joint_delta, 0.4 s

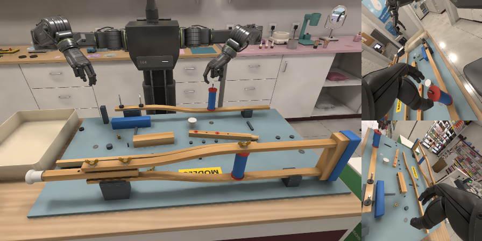R joints 102 70 -82 114 102 -69 0, 474 -234 264, 0 0 -100, 71 71 0, 42, tips 13 12 105, 20 66 105, 6 67 105, -8 34 55, -18 33 50. L joints 109 86 -98 123 120 -69 -40, 383 265 209, 0 0 -100, -26 96 0, 48, tips 12 -9 104, 20 -69 105, 5 -69 105, -9 -34 55, -18 -32 50. Torso joints 745. Base. Camera 1205 67 551, -83 5 -55, 7 100 -1

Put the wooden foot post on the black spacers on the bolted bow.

R502499502498502497500501t500499500i500500500m500500500r500500500l500500500 L506497508495507489505501t500500500i500500500m500500500r500500500l500499499 T501 B500500500
